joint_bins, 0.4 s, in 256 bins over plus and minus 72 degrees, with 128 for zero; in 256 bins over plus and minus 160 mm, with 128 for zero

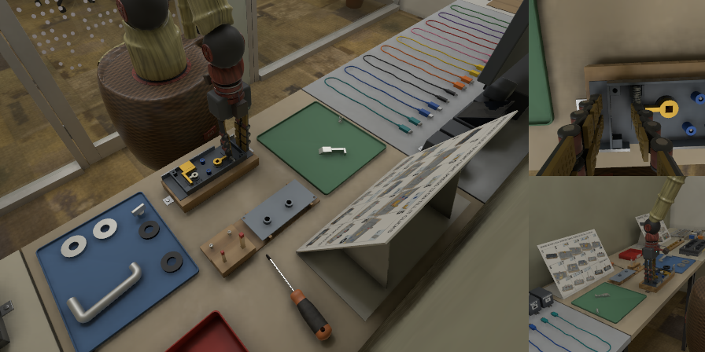R joints 14 -2 36 118 0 27 -1, 403 -91 880, 0 0 -100, -21 -98 0, 33. Torso joints 190. Base. Camera 826 -517 1479, -39 50 -77, 80 60 -1

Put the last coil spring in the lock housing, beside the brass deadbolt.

128 128 128 128 128 129 128 64 128 128 128 128
